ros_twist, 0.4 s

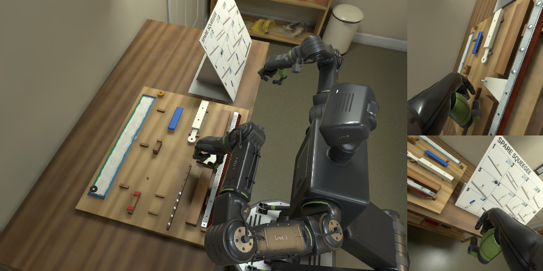R 257 -346 89, 0 1 -100, 98 -20 0, 7, tips 17 31 106, 18 63 108, 6 43 74, -10 40 66, -22 39 60. L 403 78 72, 17 33 -93, -89 46 0, 5, tips 17 -32 106, 18 -62 108, 7 -43 74, -10 -40 66, -22 -39 59. Base. Camera 289 621 945, 13 -59 -79, -96 -27 4

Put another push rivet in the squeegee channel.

right_twist: {linear: {x: 0.000, y: -0.001, z: 0.000}, angular: {x: 0.00, y: 0.00, z: 0.00}}
right_gripper: {position: 0.008}
right_thumb: {thumb_x: 0.000, thumb_y: 0.000, thumb_z: 0.000}
right_index: {index_x: 0.000, index_y: 0.000, index_z: 0.000}
right_middle: {middle_x: 0.000, middle_y: 0.000, middle_z: 0.000}
right_ring: {ring_x: 0.000, ring_y: 0.000, ring_z: 0.000}
right_little: {little_x: 0.000, little_y: 0.000, little_z: 0.000}
left_twist: {linear: {x: 0.094, y: 0.192, z: -0.004}, angular: {x: 0.00, y: -0.05, z: 0.10}}
left_gripper: {position: 0.006}
left_thumb: {thumb_x: 0.000, thumb_y: 0.000, thumb_z: 0.000}
left_index: {index_x: 0.000, index_y: 0.000, index_z: 0.000}
left_middle: {middle_x: 0.000, middle_y: 0.000, middle_z: 0.000}
left_ring: {ring_x: 0.000, ring_y: 0.000, ring_z: 0.000}
left_little: {little_x: 0.000, little_y: 0.000, little_z: 0.000}
cmd_vel: {linear: {x: 0.000, y: 0.000}, angular: {z: 0.000}}
